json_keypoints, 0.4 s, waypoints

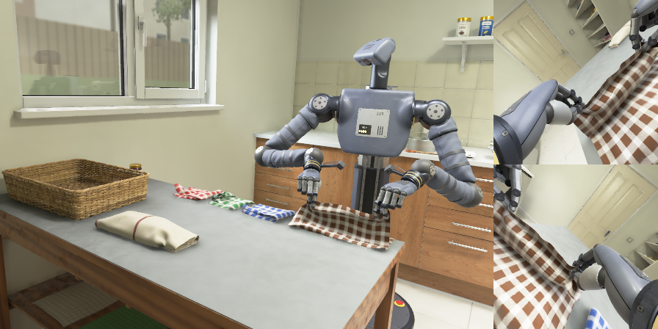R 534 -122 82, 44 8 -90, 88 17 44, 0, tips 20 50 121, 21 59 126, 5 46 121, -11 43 56, -22 42 51. L 565 105 92, 40 -21 -89, -79 42 -45, 0, tips 20 -51 120, 28 -55 126, 5 -39 118, -11 -43 56, -22 -42 51. Base. Camera 1728 169 463, -89 -40 -21, -42 91 4
{"right": {"points": [481.5, -132.3, 189.3, 525.0, -124.1, 77.3, 542.6, -120.8, 86.2], "thumb": [20.1, 49.6, 120.7], "index": [20.9, 59.5, 126.4], "middle": [5.4, 45.7, 120.8], "ring": [-10.5, 42.9, 55.9], "little": [-21.9, 41.7, 51.3]}, "left": {"points": [517.1, 129.8, 199.7, 556.7, 109.3, 87.9, 572.5, 100.9, 96.8], "thumb": [20.0, -51.3, 120.5], "index": [27.7, -55.2, 126.0], "middle": [5.0, -38.9, 117.6], "ring": [-10.5, -42.6, 56.1], "little": [-22.2, -42.0, 51.2]}, "base": [0.0, 0.0, 0.000]}

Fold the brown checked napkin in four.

{"right": {"points": [450.4, -127.4, 165.9, 499.8, -119.3, 56.4, 517.0, -116.2, 66.2], "thumb": [20.2, 75.1, 104.9], "index": [19.6, 35.9, 115.9], "middle": [5.0, 38.6, 115.7], "ring": [-10.3, 42.8, 56.2], "little": [-21.1, 40.9, 52.0]}, "left": {"points": [479.6, 138.4, 167.6, 524.5, 115.3, 58.2, 539.8, 107.2, 68.1], "thumb": [20.4, -75.5, 104.8], "index": [19.0, -34.8, 116.6], "middle": [5.2, -37.9, 115.5], "ring": [-9.9, -42.0, 56.5], "little": [-21.5, -41.4, 51.4]}, "base": [0.1, 0.0, 0.000]}
